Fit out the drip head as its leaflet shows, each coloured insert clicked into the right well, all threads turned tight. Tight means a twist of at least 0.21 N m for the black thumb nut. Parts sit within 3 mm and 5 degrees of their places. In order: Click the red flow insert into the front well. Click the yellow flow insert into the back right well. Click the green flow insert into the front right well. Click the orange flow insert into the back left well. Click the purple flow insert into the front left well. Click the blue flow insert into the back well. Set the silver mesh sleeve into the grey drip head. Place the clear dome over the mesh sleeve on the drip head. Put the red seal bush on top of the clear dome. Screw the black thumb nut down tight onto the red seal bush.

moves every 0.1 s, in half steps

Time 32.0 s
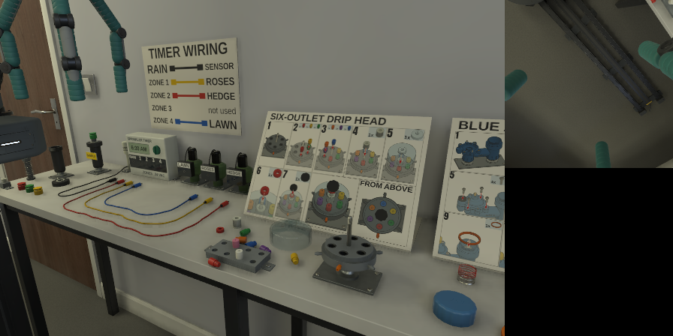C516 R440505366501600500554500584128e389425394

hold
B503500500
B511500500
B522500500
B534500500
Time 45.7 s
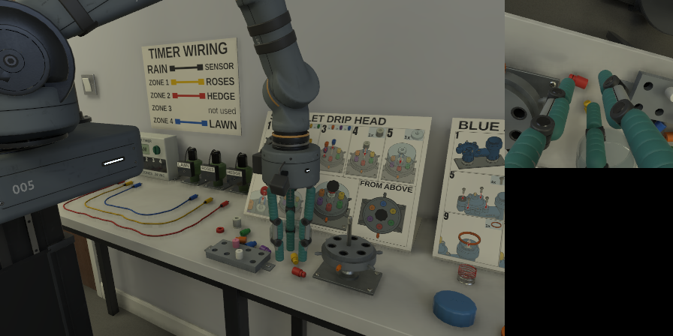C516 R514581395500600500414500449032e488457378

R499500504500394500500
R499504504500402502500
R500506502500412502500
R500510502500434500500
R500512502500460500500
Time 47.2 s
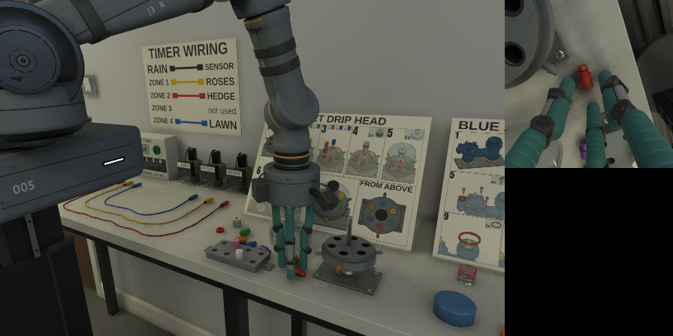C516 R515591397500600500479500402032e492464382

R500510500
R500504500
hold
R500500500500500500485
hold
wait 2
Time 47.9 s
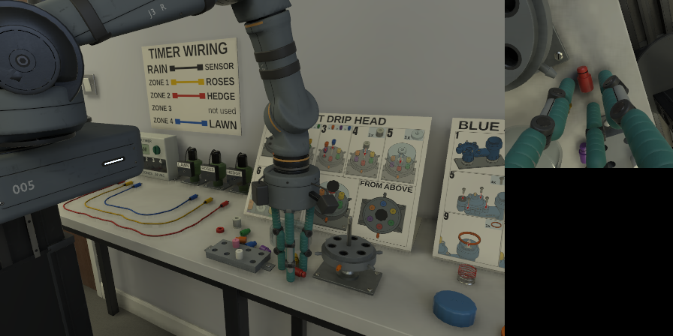C516 R515592397500600500478500402031e492465383

hold
hold
hold
hold
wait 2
R502482500
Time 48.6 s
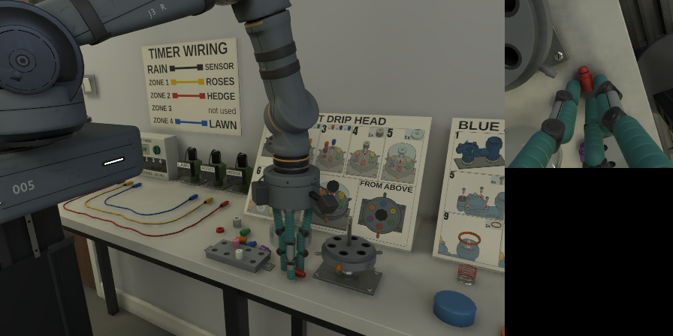C516 R515591397500600500478500402019e492465383

R502462498
R500444498500502500500
R501434496500506500500
R507430491500522500500
R517436480500540500500
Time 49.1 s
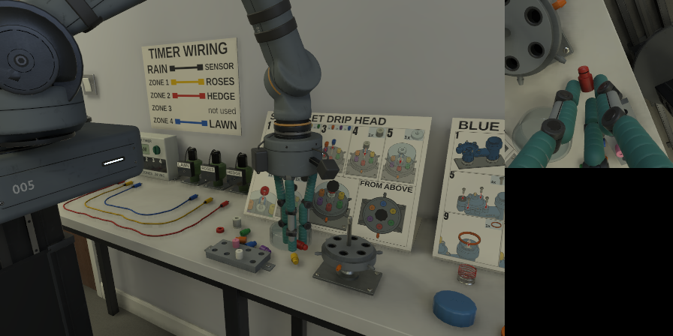C516 R516575396501600501467501406019e487454378

R526460469500562500500
R533482462500580502500
R536496458500588502500
R536502458498588500500
R534502456498588500500e514512472
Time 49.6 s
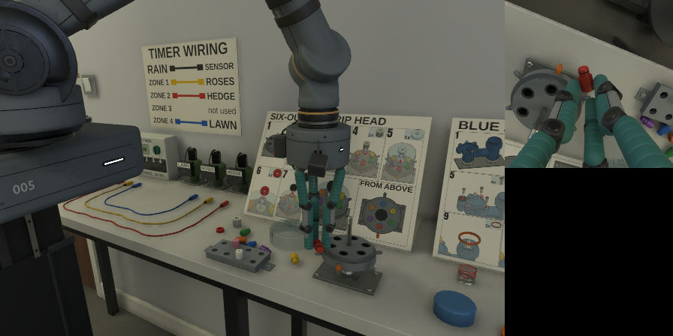C516 R525571385500600500411500454019e490452370

R534500458500590500500e514514470
R538500461500592500500
R541502467498592500500
R545500480498592498500
R550500491500592498500
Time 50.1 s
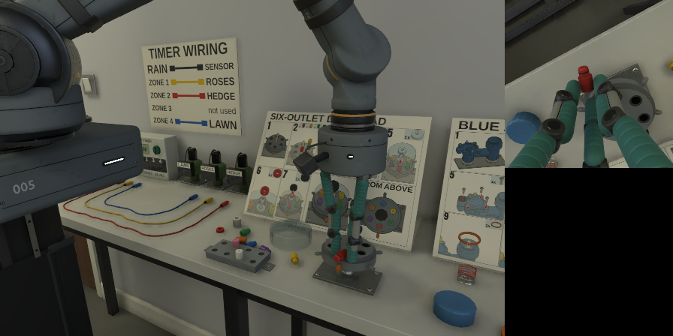C516 R536571376500600500408500539019e495455364

R552500501500590500500
R555500509498590500500
R556502516498590498500
R554502517500588498500
R554502515500584498500
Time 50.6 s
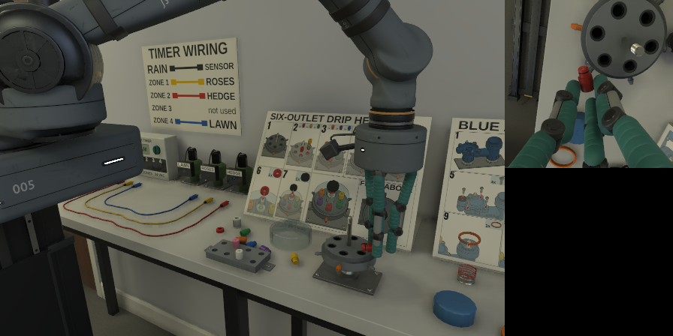C516 R549571379499600500460500592019e504462367

R548504515498576498500
R537510511498556498500
R521514507500534498500
R510510501500516498500
hold
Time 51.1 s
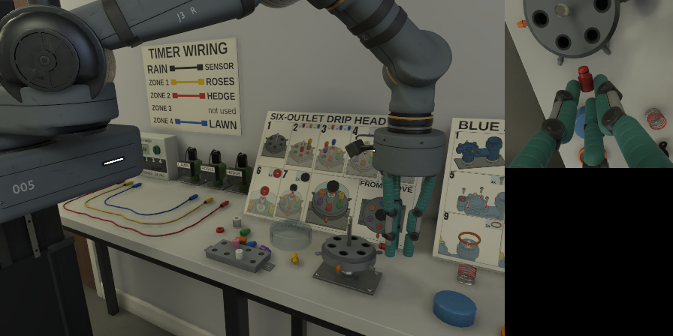C516 R558573381500600500505500600019e509469370

hold
hold
R500512500
R502528500502500500500
R502540500
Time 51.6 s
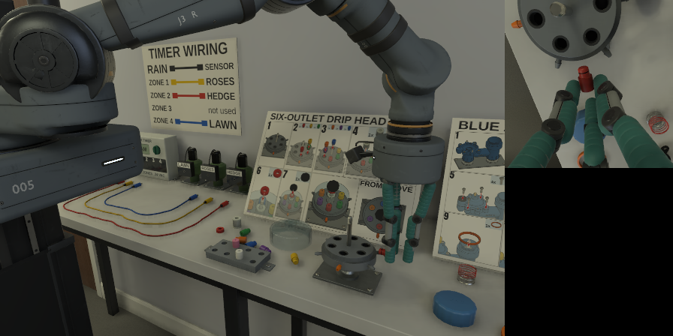C516 R558577381500600500505500600019e510471371

R500544500
R496540501
R496530503
R491516507
R483504510
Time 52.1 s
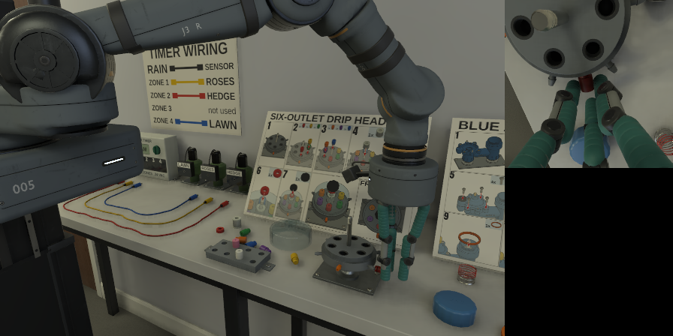C516 R556585382500600500505500600019e511476371

R487490508
R496480503
R500474498
R500472500
R498470500
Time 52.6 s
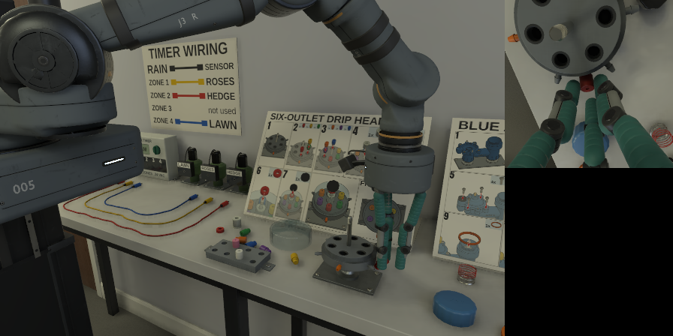C516 R555580383500600500505500600019e509471371

R498472502
R496478501
R496482503
R496480503
R498474502
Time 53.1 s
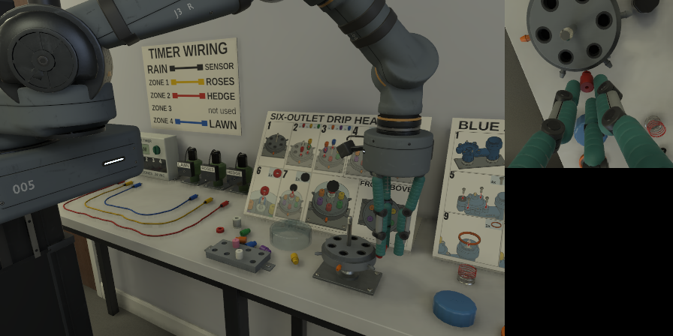C516 R554573383500600500505500600019e507467371

R496464499500504502500
R493456495498514502500
R485466488494536503500
R477482479489556505500e488490496
R471494476487570504500
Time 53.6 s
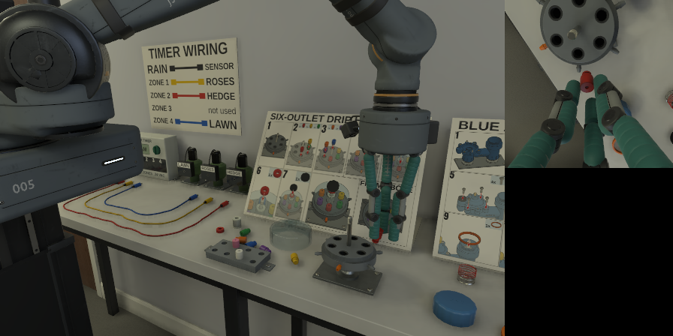C516 R550565380497600495536505593019e504461371

R467500477486574502500
R462500483484576502500
R459500490482576500500
R464500497482572498500
R471502504484566498500
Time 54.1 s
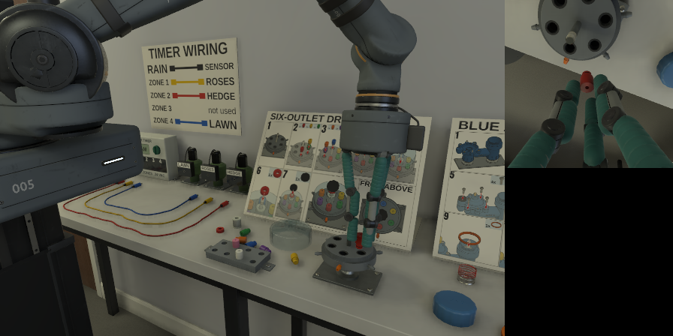C516 R541565377491599486584515552019e502459373

R480504511486554496500
R486506516486546496500
R489506519486542496500
R491506519488540496500
R492506517490536497500
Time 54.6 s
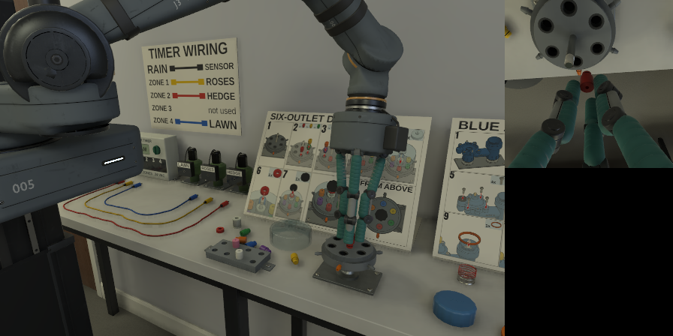C516 R537567381486597479598516508019e503461379

R494506513490528497500
R497504508494516497500
hold
hold
R494504503506500497500
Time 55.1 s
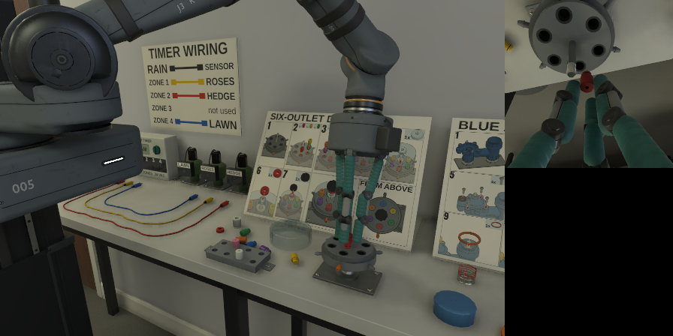C516 R536568383485596477599514494019e503462382

R489510509509500495500
R491512507507500495500
R498514502
R500514500
R500514500
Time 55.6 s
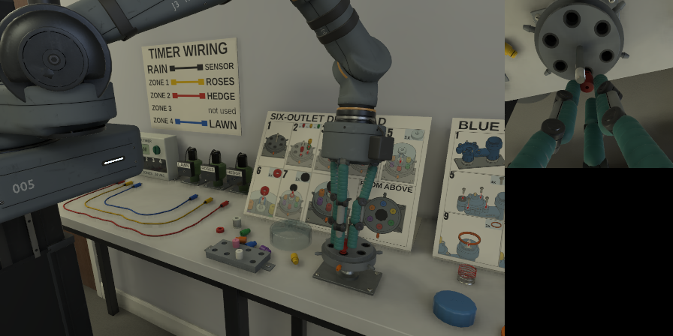C516 R535571384488598481599511494019e502462380

R500510500
R500508500
R500506500
hold
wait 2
R500500500500500500491
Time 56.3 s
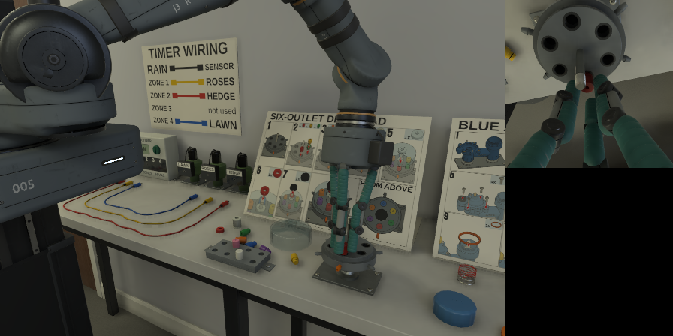C516 R535573384488598481599511494019e502463381

R500500500500500500491
R500500500500500500491
hold
hold
hold
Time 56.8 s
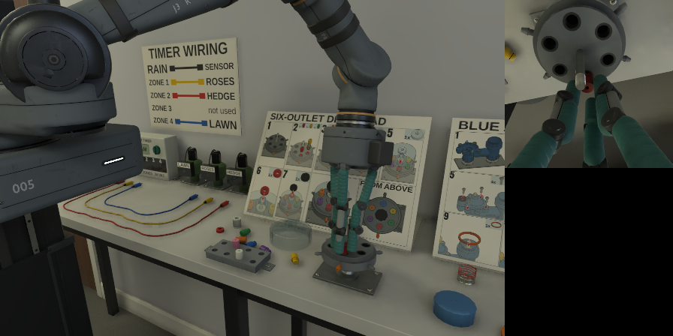C516 R535573384488598481599511494018e502463380

R500506500
R500516500
R500520500
R500522500
R498526500
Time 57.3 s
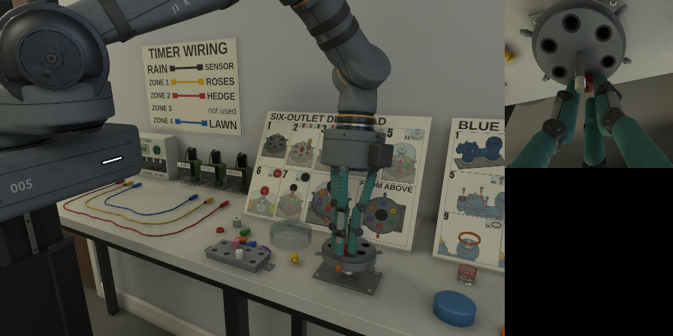C516 R535574384489598482599510494018e503464381

R498526500500500502500
hold
R500524500
hold
R500516500
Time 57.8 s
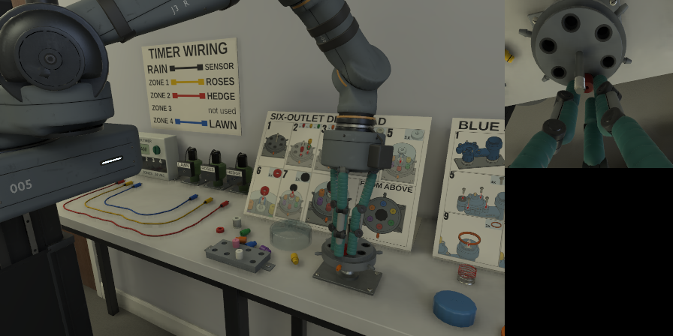C516 R535574384489598482599510494017e503464381

R500502498500500500500
R500496498
hold
hold
R500498498500500500510
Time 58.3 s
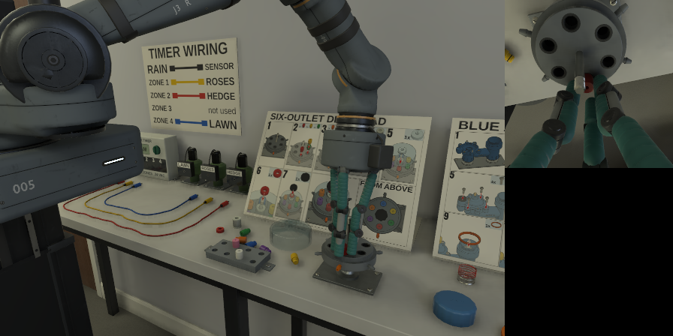C516 R535574384489598482599510494017e503464380

R500498498500500500506
hold
hold
hold
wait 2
R500482500
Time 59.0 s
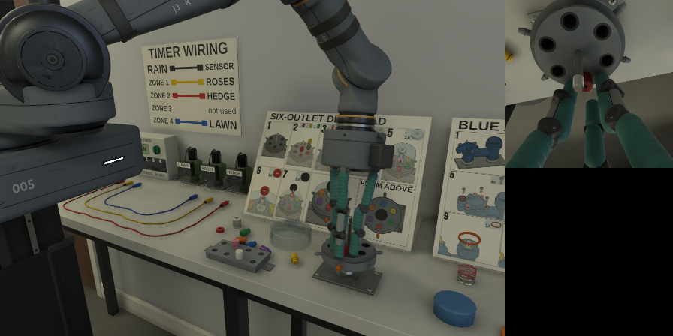C516 R535574384489598482599510494024e503463380

R500462498502496500503
R498446502504482503500
R493446507505466505500
R490466515509442509500
R487490520513422512500
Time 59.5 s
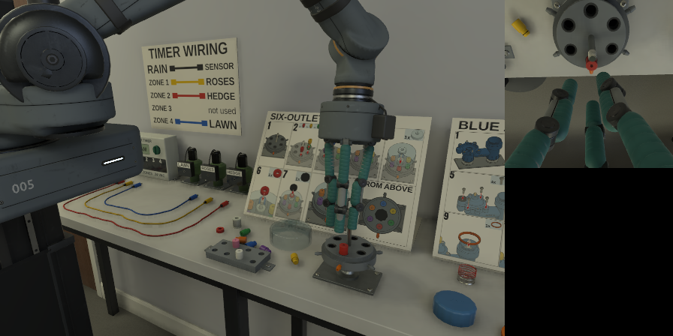C516 R534562385490598484597513521027e498455379

R487506522513412512500
R485512520513406512500
R483512522515404512500
R483512522515404512500
R483512522513406510500
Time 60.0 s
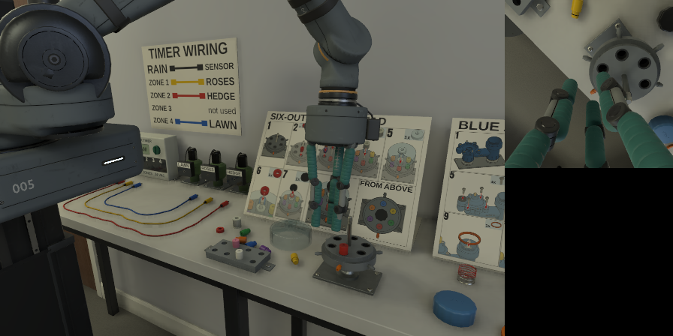C516 R529565391492599488543514589027e495453380

R485512522511406510500
R485512524511404508500
R483512522511404508500
R483510520511406508500
R485512522509404505500
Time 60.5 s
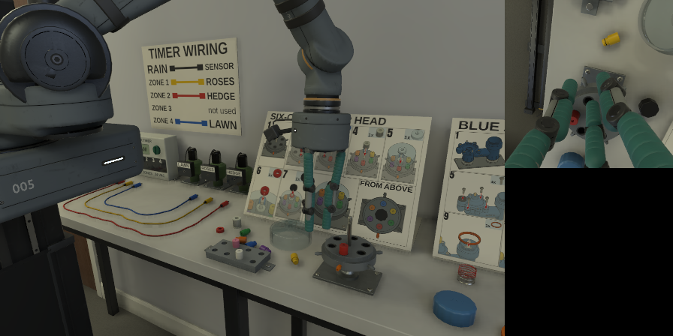C516 R525568398494600492455505589027e493453383

R485512522510404503500e487504504
R483512522510404503500
R483510522508404503500
R485512522508404503500
R485514522506406501500
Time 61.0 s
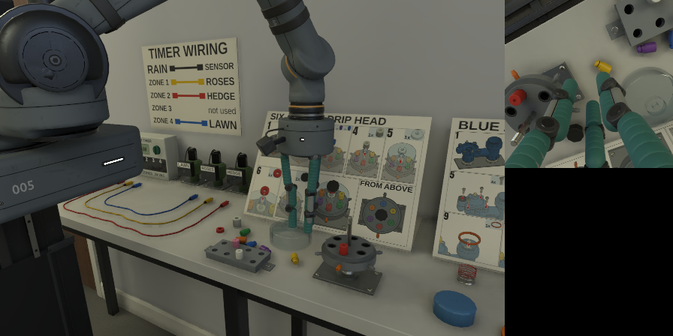C516 R521571404498600496402499519027e490453385

R485518520506410501500
R485524518506422501500
R490532515504436499500
R495536509502458498500
R495534505502478500500
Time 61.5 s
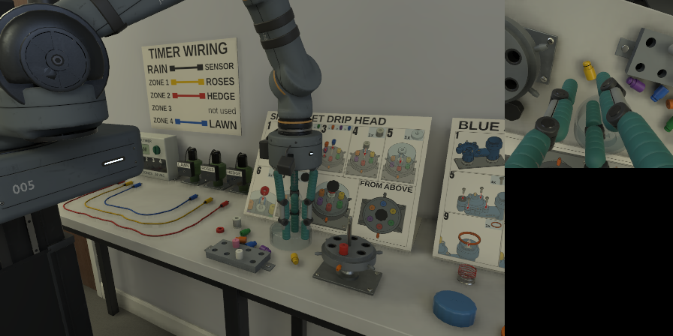C516 R518578408500600499410500457027e490457389

R498520502
hold
hold
R500498498500518500500
R501500496500540500500
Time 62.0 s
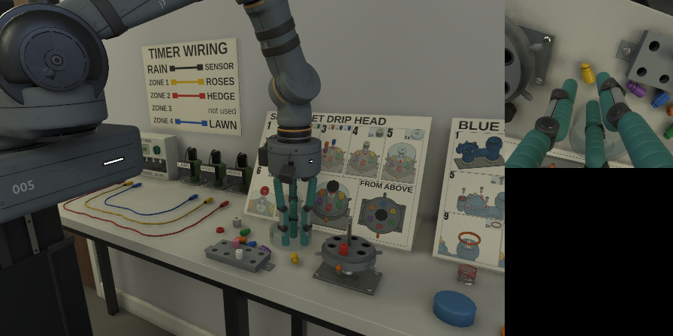C516 R517581408500600500410500457027e491459389

R501500492500568500500
R500500488500588500500
R500502488498594500500
R499506490498588500500
R501512492500566500500
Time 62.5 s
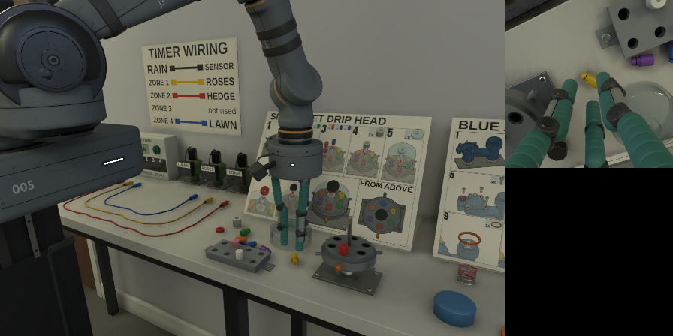C516 R517582406500600499405500531027e492459388

R501516494500542498500e499516494
R500510498500522498500
hold
hold
hold
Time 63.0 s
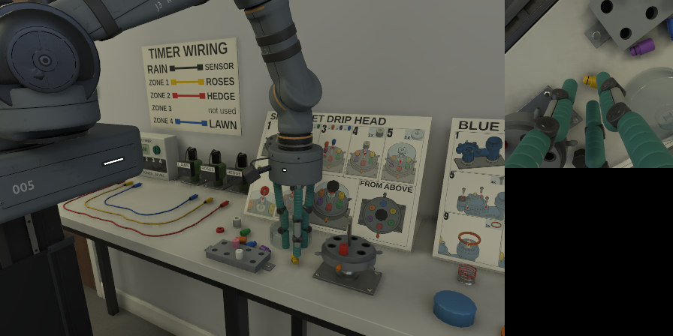C516 R517584405500600500413500549027e491461387

R500516500500496502500
R500532500500494502500
R500538500
R500532500
R500518500
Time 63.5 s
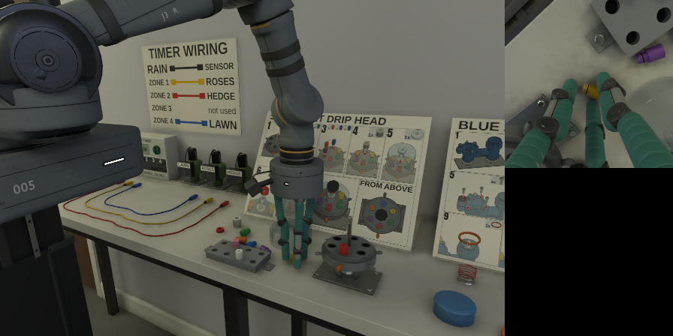C516 R517591405499600499412499547027e494466389

hold
hold
R498500500500500500491
hold
hold
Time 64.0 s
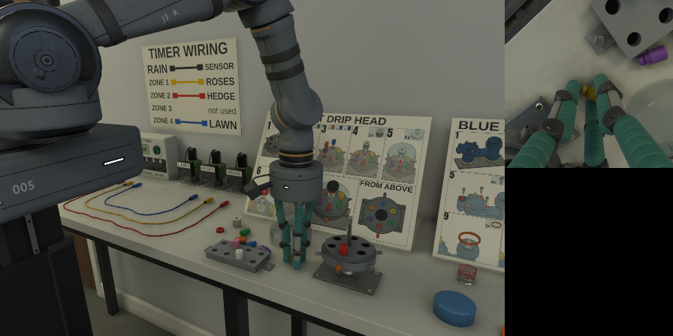C516 R517592405499600499412500547019e494467389

hold
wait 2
R505498491
R510498483
R511500481
R508502483500502500511
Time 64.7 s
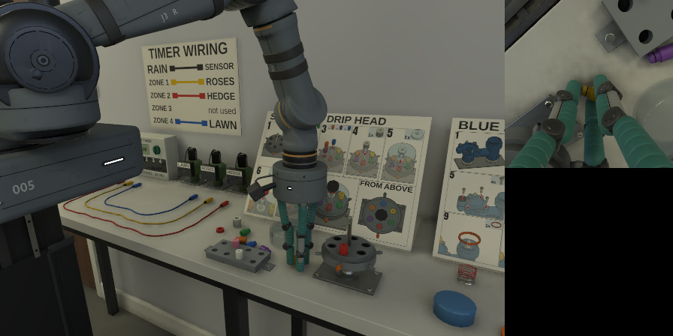C516 R519592402499600499412500547019e495467387

hold
R503500496
hold
hold
hold
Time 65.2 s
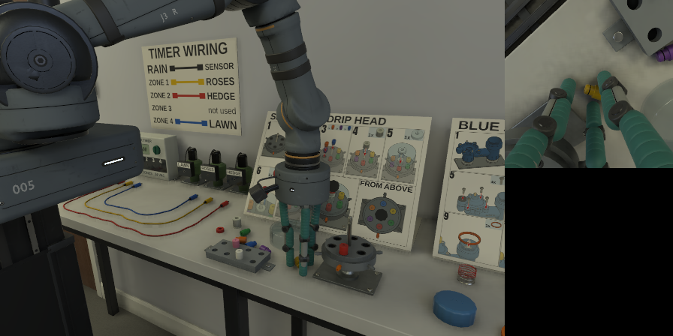C516 R520592401499600499412500548030e496467386

hold
R500484500500496500500
R502472500500488500503
R501472504500468500500
R501480510500446502500
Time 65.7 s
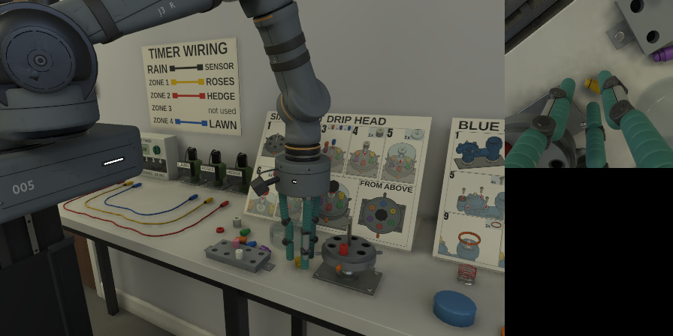C516 R520587401499600499407500537033e494464385

R500482516500426502500
R500482518502414500500
R498484518502412500500
R498488516500420500500
R500498512500440500500
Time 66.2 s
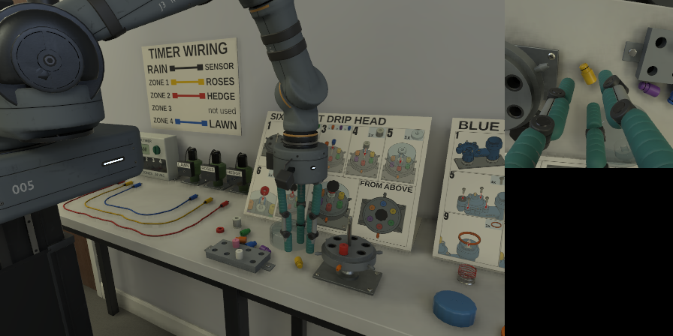C516 R519583406500600499407499464033e493460387

R501506508500462500500
R500506502500482500500
R500502500500494500500
hold
hold
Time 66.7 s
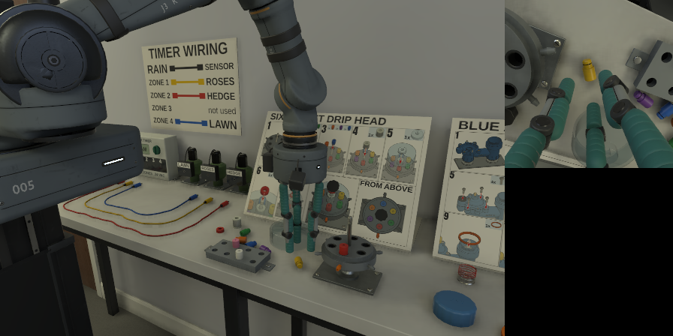C516 R519584407500600499415499447033e493461388

R498516500500502498500
R496532501502504498500
R496538501
R500532502500502500500
R500518500
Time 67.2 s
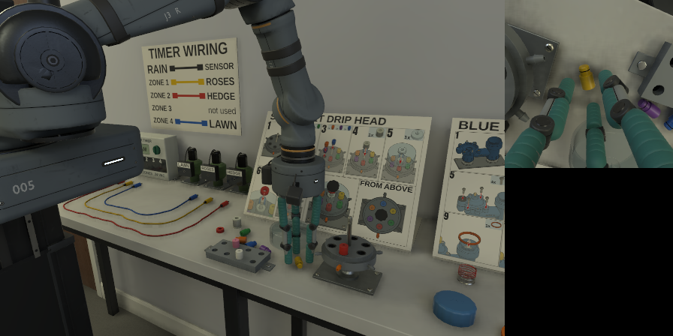C516 R519591407500600500414500449033e495466390

R500506500
hold
R500500500500500500485
hold
hold
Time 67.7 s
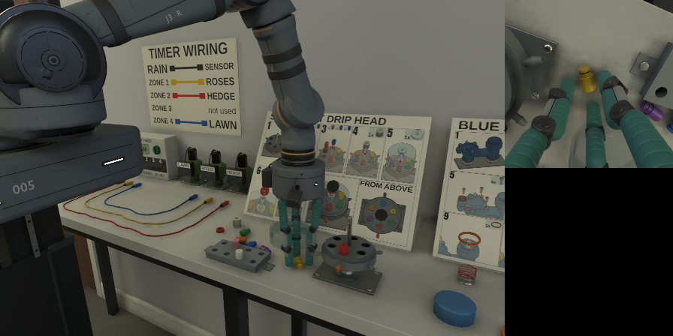C516 R519592407500600500414500449028e495467390

hold
hold
hold
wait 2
R500484498
R502466498
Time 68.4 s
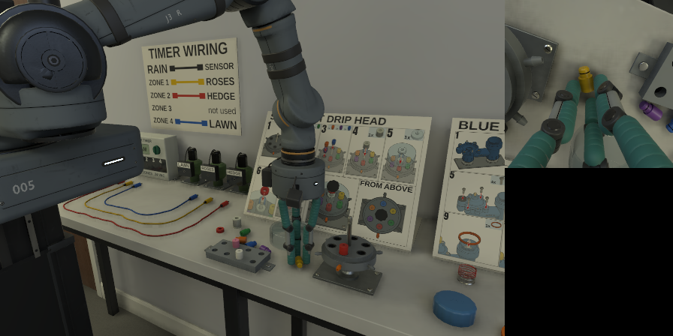C516 R519590407500600500414500449019e495466390

R504448501500502500500
R508438501500506500500
R522436505500518500500
R539446507500530500500
R559466512498544500500
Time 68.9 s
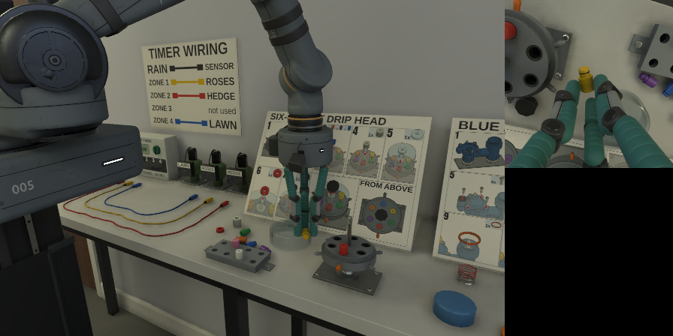C516 R524575407501600500408501461019e492456386

R573488514498554500500
R579498511500560500500
R578502502500560500500
R576500490500560498500
R575500482500560498500
